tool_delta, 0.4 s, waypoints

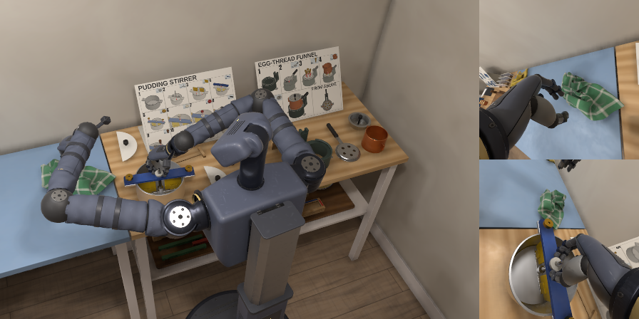R -225 1406 1262, 0 100 0, -93 0 37, 29, tips 15 24 124, 23 67 125, 6 67 125, -11 43 56, -22 42 51. L -506 1319 1235, 0 100 0, 84 0 -55, 35, tips 15 -22 124, 24 -72 125, 6 -72 125, -10 -40 66, -21 -40 59. Base. Camera 1520, 4 72 69, 100 -6 0

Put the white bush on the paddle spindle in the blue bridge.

R500500502500500500514t500493500i500508500m500505500r500498507l501498504 L500500500500500500501t500500500i500500500m500500500r500500500l500500500 B500500500
